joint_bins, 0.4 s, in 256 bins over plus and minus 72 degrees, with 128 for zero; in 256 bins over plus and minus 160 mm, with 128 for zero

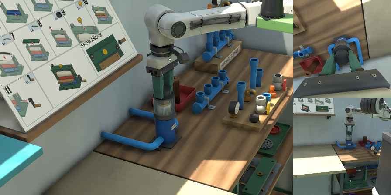R joints 47 76 -91 111 76 -94 65, 840 10 178, 0 0 -100, 3 100 0, 40. Torso joints 461. Base. Camera 85 1080 849, 54 -70 -47, -81 -58 -5

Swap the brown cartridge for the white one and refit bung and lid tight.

127 121 134 128 123 120 218 82 128 128 128 128
